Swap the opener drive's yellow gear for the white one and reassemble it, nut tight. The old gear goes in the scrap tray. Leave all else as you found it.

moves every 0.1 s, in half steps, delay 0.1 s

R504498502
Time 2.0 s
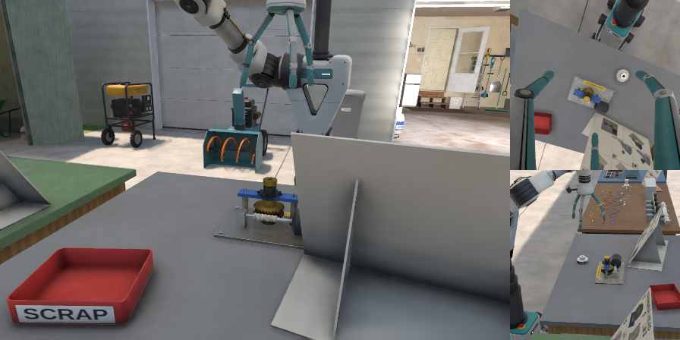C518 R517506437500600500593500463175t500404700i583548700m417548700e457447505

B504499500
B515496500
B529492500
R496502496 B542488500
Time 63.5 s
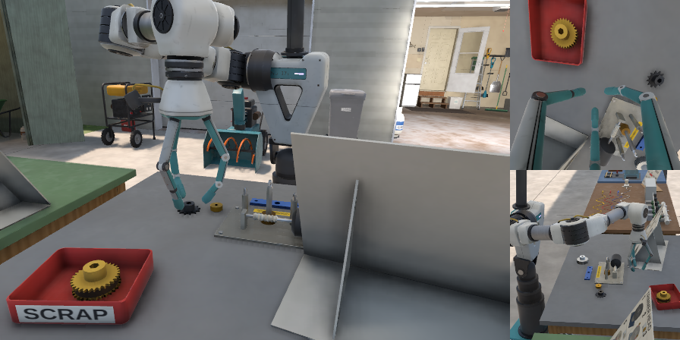C518 R475554380500600499538501593043t500472699i525514699m476514699e422479456

R619482593e516474495
R619484595502504500500
R619486593
R619488595
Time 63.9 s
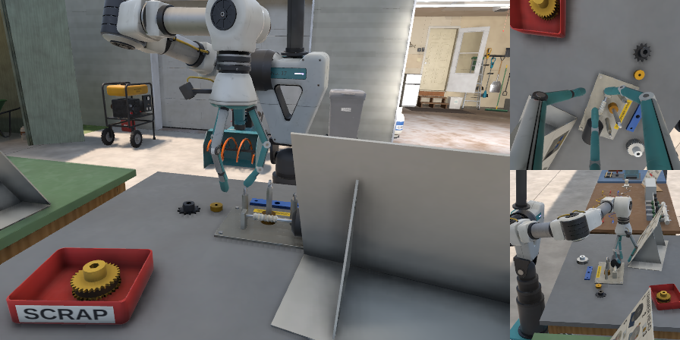C518 R493551395499600499540501592043t500472699i525514699m476514699e424475455

R619490593502502498500e535480480
R619494593502504498500e543478476
R619496593e552478473
R621500593500504500500e560474467
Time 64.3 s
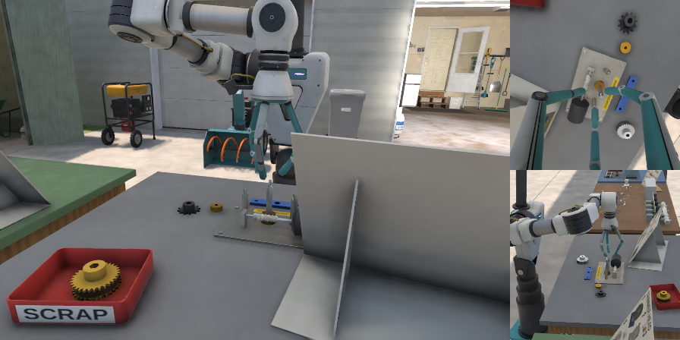C518 R512550409500600500541500591043t500472699i525514699m476514699e430471452

R619504593500504500500e568478466
R619508595e574480468
R619512593502504498500
R617520593
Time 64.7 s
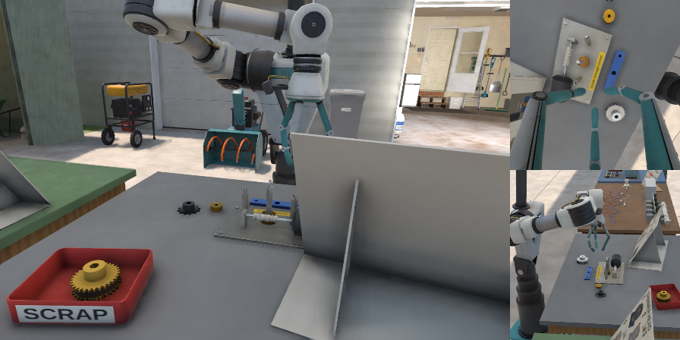C518 R528551422499600499543501590043t500472699i525514699m476514699e441467447

R615530591
R605546584500504500500e596504466
R592560573
R565564552
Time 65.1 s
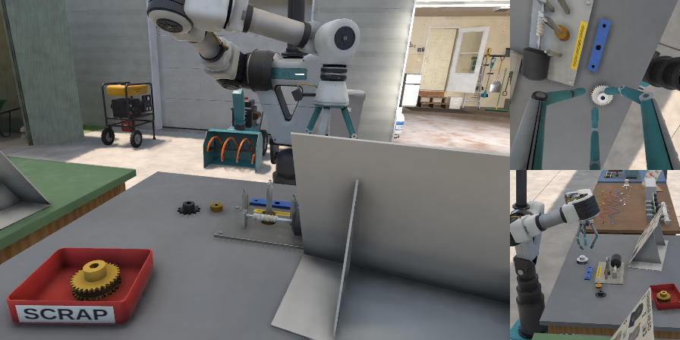C518 R547556437499600500544501590043t500472699i525514699m476514699e456466441

R538560530
R519542515
hold
hold
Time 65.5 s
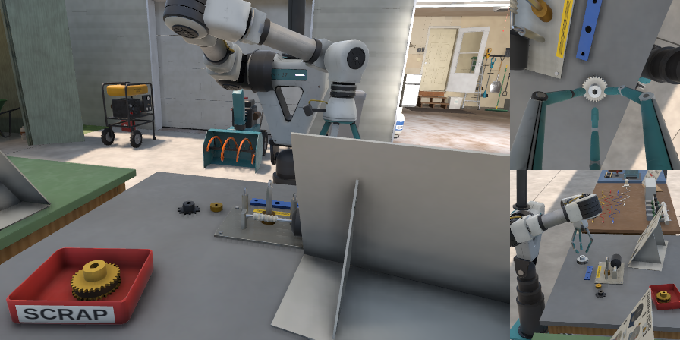C518 R554565442499600500545501589043t500472699i525514699m476514699e466469438

hold
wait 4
R500500500
hold
hold
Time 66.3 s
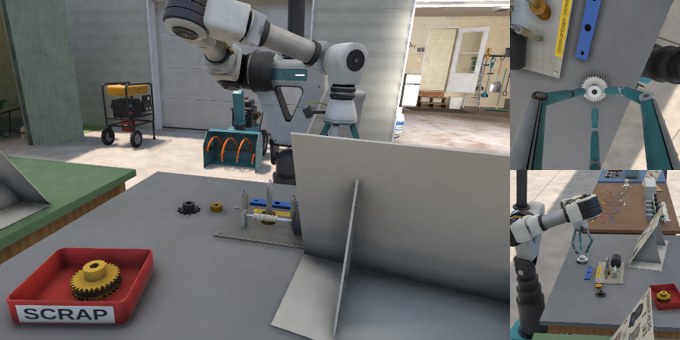C518 R554566442500600500545500589043t500472699i525514699m476514699e466470437

hold
hold
R500518500
R498536500t500502500i498499500m502499500
R498550500i497498500m503498500
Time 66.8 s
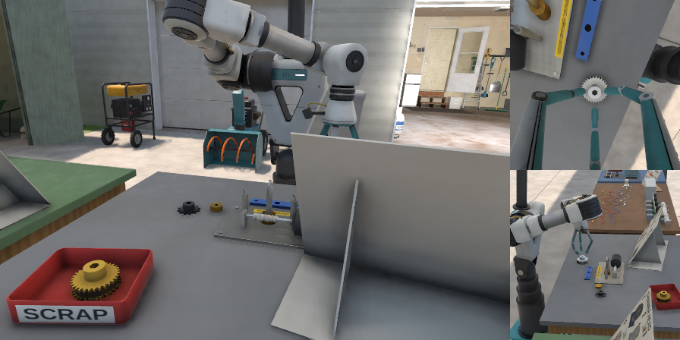C518 R554566442500600500545500589043t500472699i525514699m476514699e465470437

R500550500t500506499i491495498m508495498
R502536500500500500500t500500501i499500500m500500501
Rt500504499i495498499m505498499
Rt500498500i503502501m497502501
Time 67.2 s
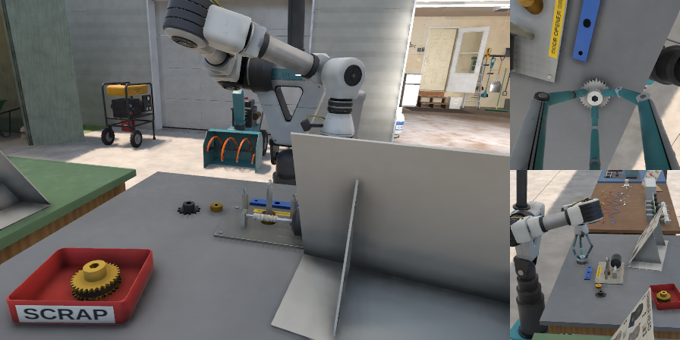C518 R553574442500600500545500589034t500475699i520511699m480512699e466474436

Rt500499500
hold
hold
Rt500502500i498499500m502499500
Rt500504500i496498500m504498500
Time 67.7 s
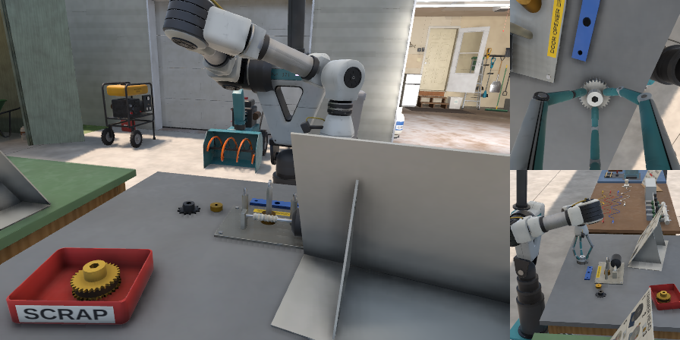C518 R553575442500600500545500589038t500475699i521513699m478513699e466475436

Rt500504500
Rt500504500i497498500m504498500
Rt500502499m502498499
Rt500503499i495497498m505497498
R502496502t500504499i494496498m506496498
R502484502t500505499i493496498
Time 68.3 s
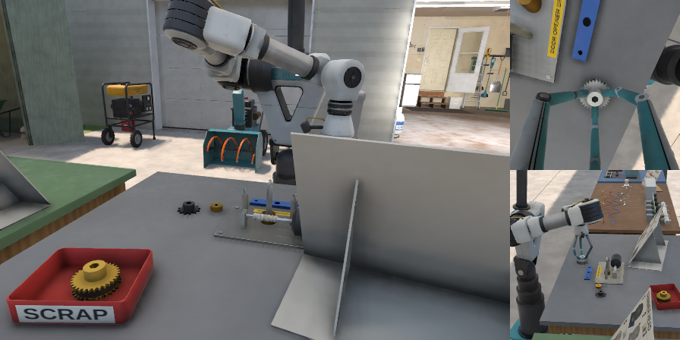C518 R553575442500600500545500589030t500479699i518511699m482511699e466475436

R500468500i494496498e494482508
R488446491500496500500m506497498e475470515
R473428480500492500500e457464522
R450414463500488500500t500505498i493496498m507496498
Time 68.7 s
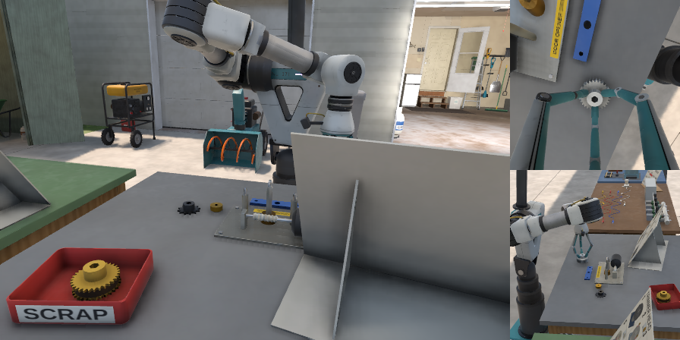C518 R553572442500600500545500589028t500479699i517510699m482510699e465473437

R429410448500486500500t500506498i492495497m508495497
R416412437500484500500t500507498i491495497
R406420432500482500500
R400428428500482502500e411488543
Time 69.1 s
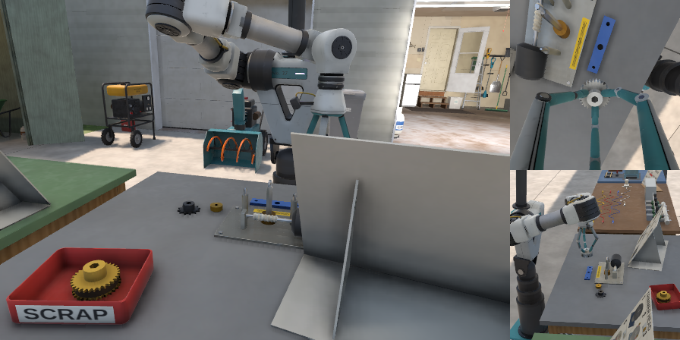C518 R543558434501600500539500592028t500479699i517510699m483510699e453468442

R396434426500482502500e415494543
R394442424500484502500e423494544
R394452424500484502500
R402468430500486502500
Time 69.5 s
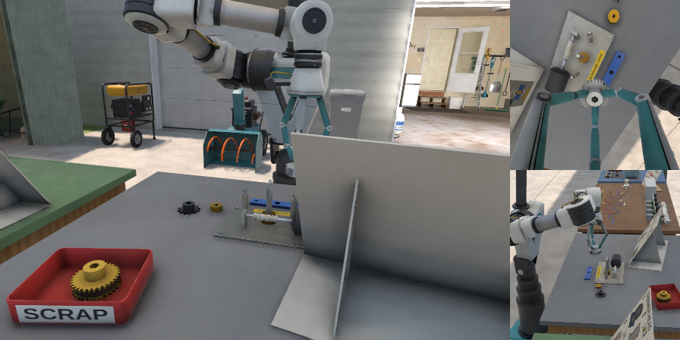C518 R527548423500600500529500596028t500479699i517510699m482510699e439466448

R415486439500486502500
R442506459
R467518476
R489518489
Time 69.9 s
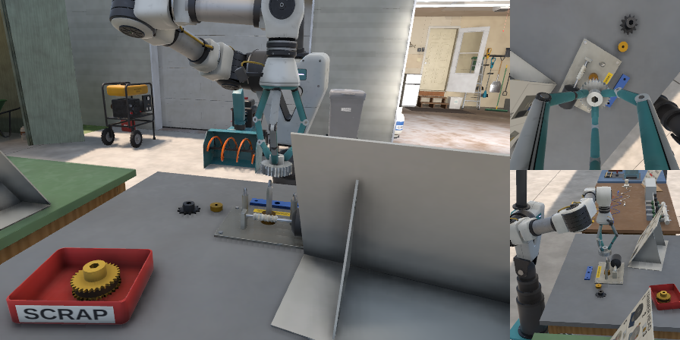C518 R513544413500600500522500597028t500479699i517510699m483510699e431469453

hold
R502504500
hold
hold
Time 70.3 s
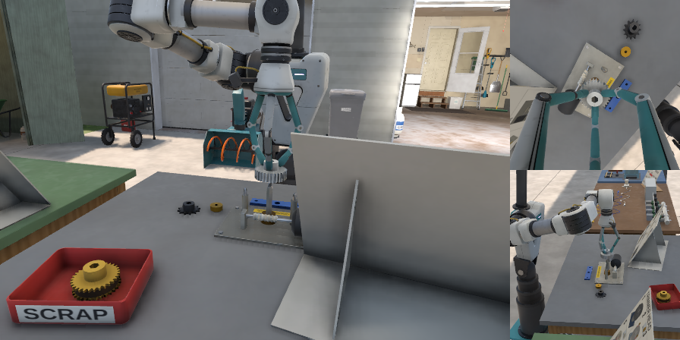C518 R511547411500600500521500598028t500479699i517510699m482510699e430471453

hold
R502500502
R502502502i492494497
R502510502
R502518500
R502526500e498510498
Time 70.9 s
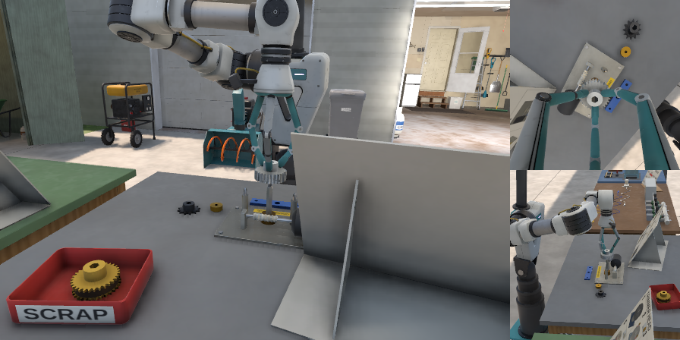C518 R511548411500600500522500598028t500479699i517510699m483510699e430471453

R502530500
R502536500
R504542502
R502552502
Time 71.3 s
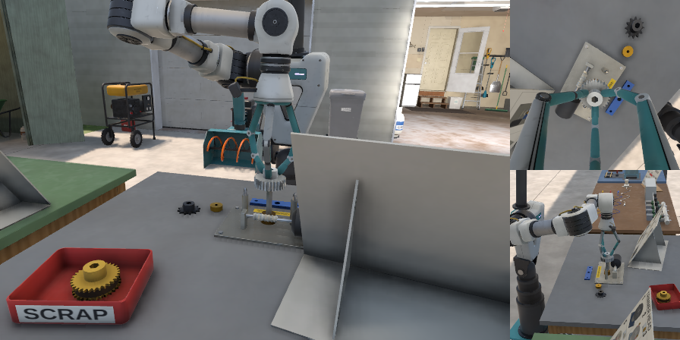C518 R511551411500600500522500598028t500479699i517510699m483510699e429473452

R502556502
R502560502
R504560502
R504550500
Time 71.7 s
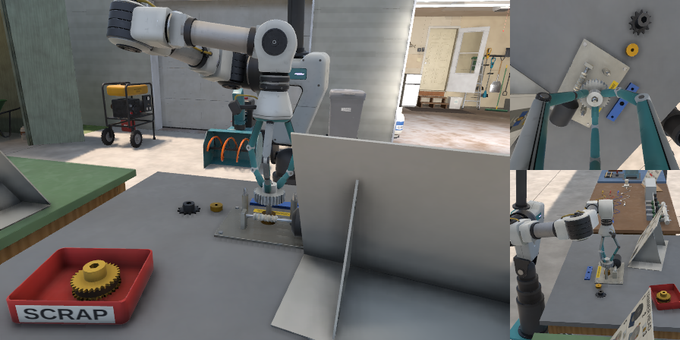C518 R511560411500600500522500598028t500479699i517510699m482510699e429478451

R502538502t500505499i494496498m506496498
R502522500t500502500i498499500m502499500
Rt500499500i501500500m499500500
Rt500499500i501501500m499501500
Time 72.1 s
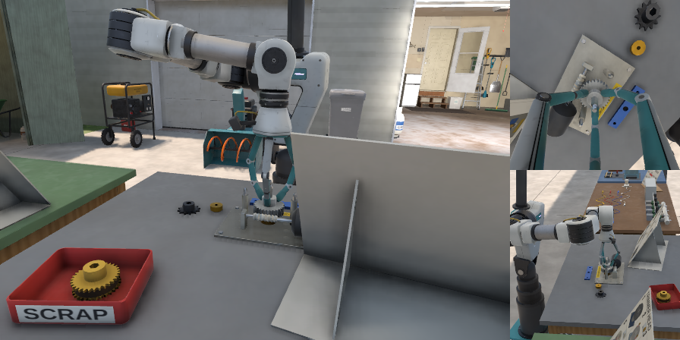C518 R511568411500600500522500598028t500479699i517510699m482511699e429482450

Rt500498500i501501500m498501500
Ri501501500
hold
Ri502501500
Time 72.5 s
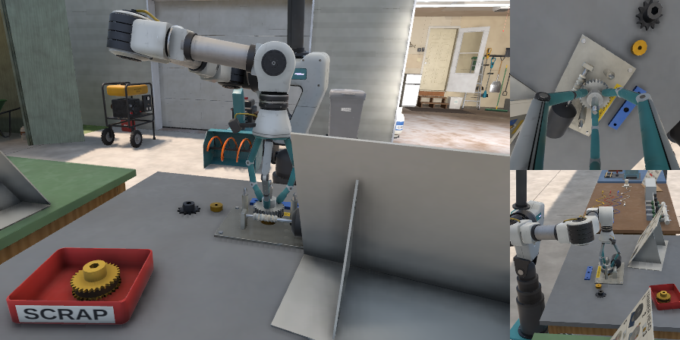C518 R511569411500600500522500598034t500477699i520512699m480512699e429482450

Rt500499500m499500500
Rt500498500i502501500m498501500
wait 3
R504478502e496486506
R504458502t500496500i504502500m497502500e498474508
R502428502t500491500i508504500m492504500e497456514
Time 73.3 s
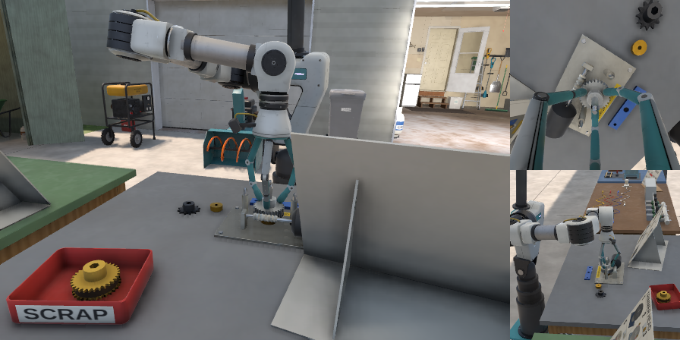C518 R511569411500600500522500598038t500475699i522513699m478513699e429482450

R502410502500502500500
R502410502500512500500
R504426504500526500500
R507446512500548500500
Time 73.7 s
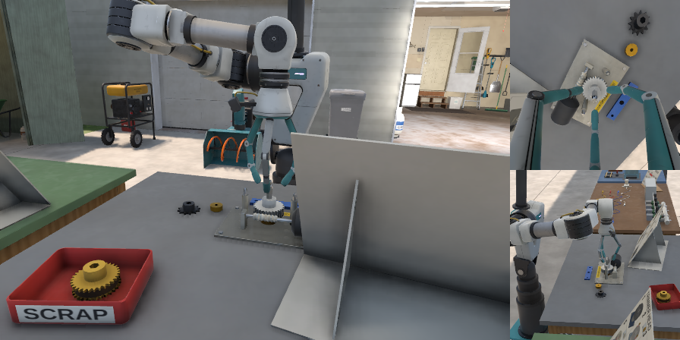C518 R511557411500600500523500597055t500466699i529517699m471517699e429475452

R509462521500568500500
R510474531500582500500e503460514
R512484537500588500500e501462516
R514492539502590500500e503464514
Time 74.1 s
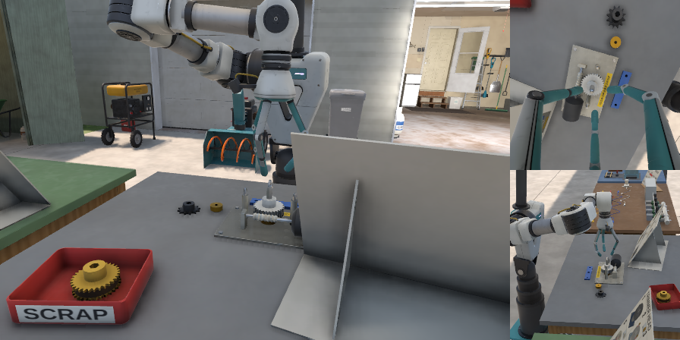C518 R512550414500600499551500586055t500466699i529517699m470517699e429469454

R514500541502590500500e503470512
R514504539500590500500e501474512
R514510539500590500500e505474510
R512514537500590500500e505474510
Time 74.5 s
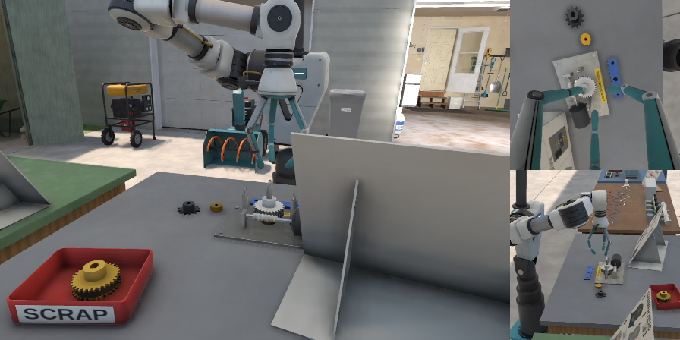C518 R513549419500600500582500557055t500466699i529517699m470517699e430463456

R512516535500590500500e505474510
R512520535500590500500e506478508
R512522533500590500500e508480506
R510526531500590500500e510482505
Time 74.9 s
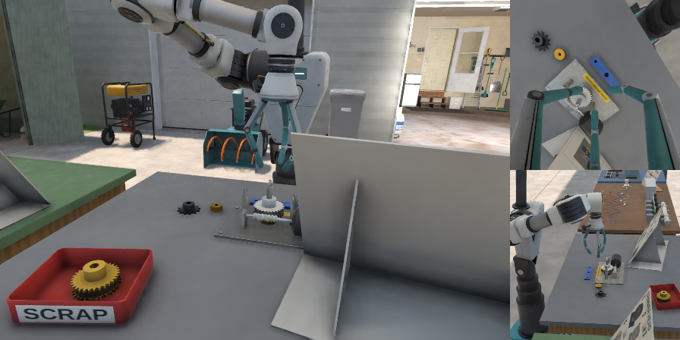C518 R515552425500600499600500506055t500466699i529517699m470517699e432459457

R510526529500592500500e508482504
R508528527500592500500e510484503
R509532525500590498500e510486503
R507534520500590498500e512484503
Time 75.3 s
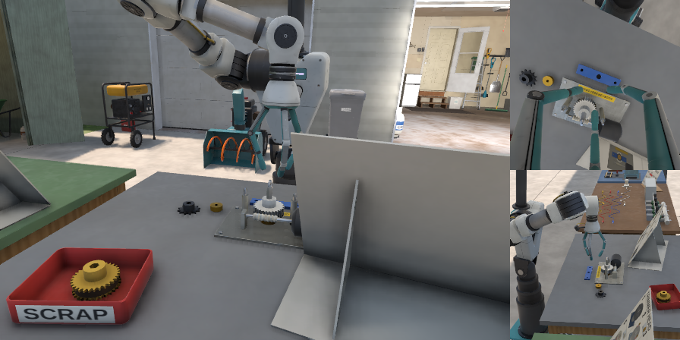C518 R516555429499600500593500464055t500466699i529517699m470517699e434456458

R507536518500590500500e512488499
R507536516500590500500e514490497
R507536514500590500500e512494495
R505536512500590500500e512494495
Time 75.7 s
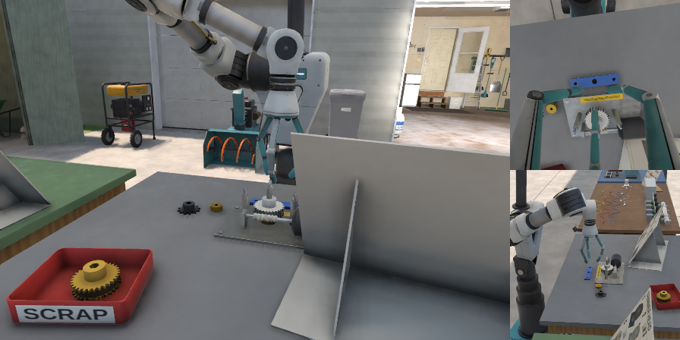C518 R517561432500600500565500424055t500466699i530517699m470517699e437453457

R504538508500590500500e516494493
R504538506500592500500
R504540504500588500500
R504540504500574500500
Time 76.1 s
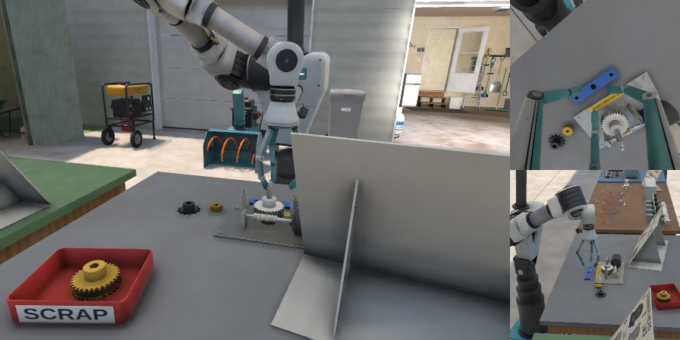C518 R517568434500600500516500401055t500466699i530517699m470517699e440452456

R504538504500554500500
R504526502500534500500
R502514502
hold
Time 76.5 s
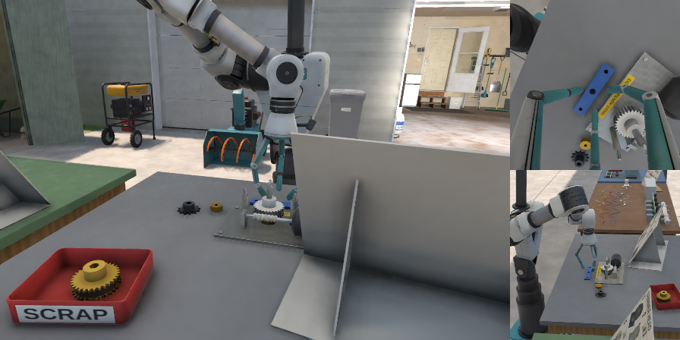C518 R517574434500600501482500402055t500466699i530517699m470517699e442453454

hold
hold
hold
R502514500
R502530500498502500500t500502500i498499500m502499500
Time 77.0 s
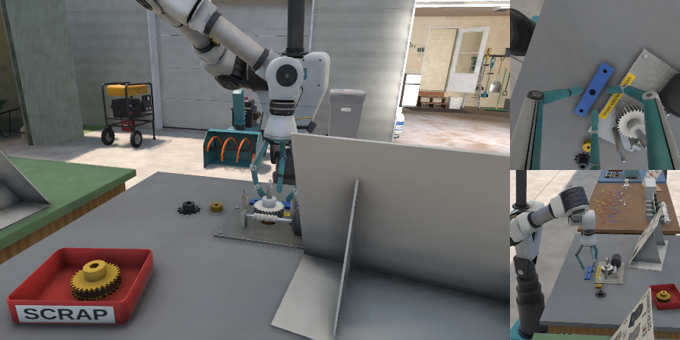C518 R517575434500600500479500402055t500466699i530517699m470517699e442453454

R502538500t500501500
R502534500t500506499i492496498m508496498e505520486
R502522502500500500500t500503500i498499500m503499500e502510492
Rt500503500i496498500m504498500
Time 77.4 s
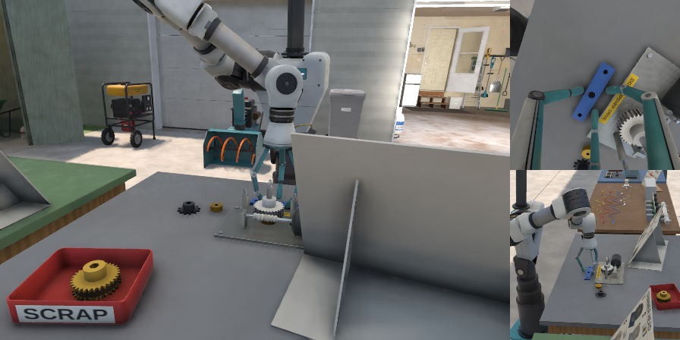C518 R517579434500600500478500402049t500468699i526515699m473515699e443456452

Rt500499501i502501501m498501501
hold
Ri502501501m498501501
Ri502501501
Rt500502501i499499501m501499501
Rt500505500i496498500m504498500
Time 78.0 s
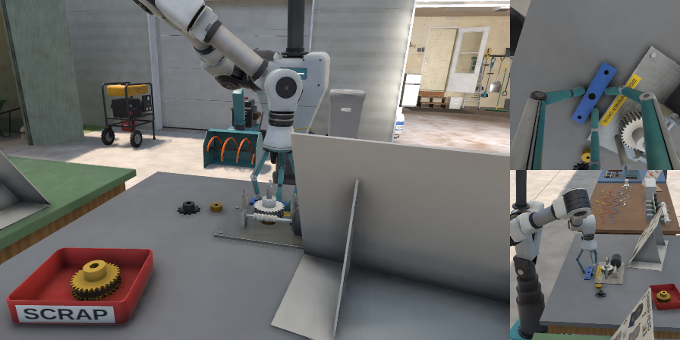C518 R517581434500600500478500402046t500470699i525514699m475515699e444456451

Rt500505500
Rt500506500i495497500m505497500
Rt500504499i497498499m503498499
Rt500506498i495496498m505496498
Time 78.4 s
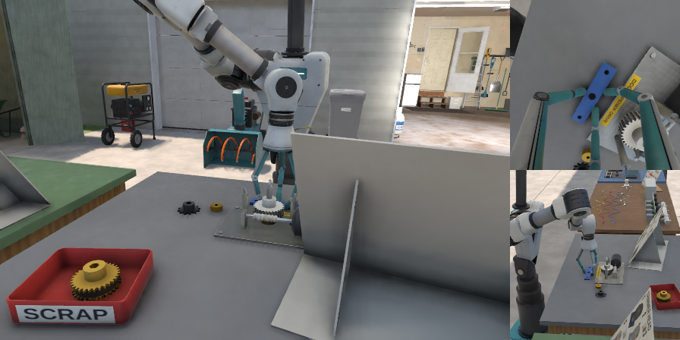C518 R517581434500600500478500402039t500473700i522513700m478514700e444456451

R502500500
R502488500t500507499i496495499m504495499
R502472500t500507499
R502446498
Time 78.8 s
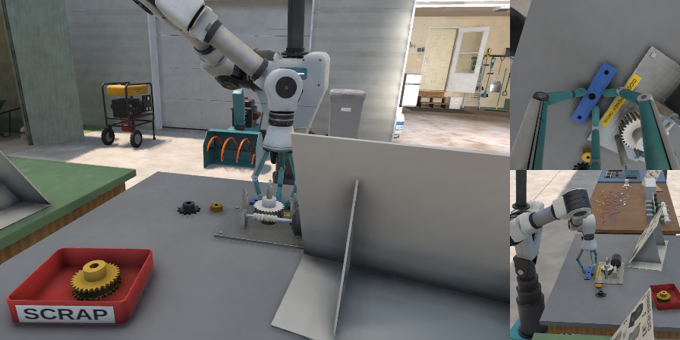C518 R517581434500600500478500402036t500474699i519513699m480513699e444456451

R502422496
R499398486i498495499m501495499
R496382474
R490378457e475458547
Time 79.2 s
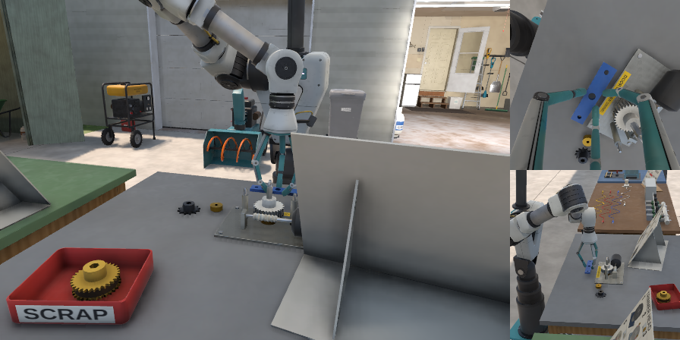C518 R517569433500600500478500402035t500474700i519513699m480513699e441451456

R486384439
R479404417i499494499
R476430402
R474466402
